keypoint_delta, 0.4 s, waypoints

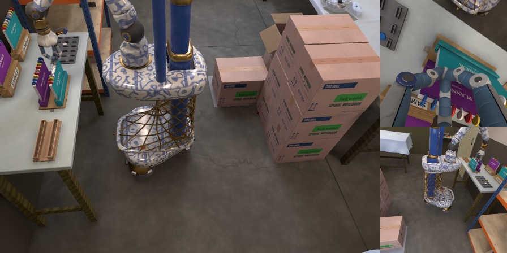R -610 991 1127, 1 100 1, 13 1 -99, 0, tips 0 -8 145, 5 6 144, -5 6 144. Base. Camera 1915, 4 80 59, 100 -6 0

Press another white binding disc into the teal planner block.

R499495499495500539504501464t500529478i468479468m531480468 B500500500
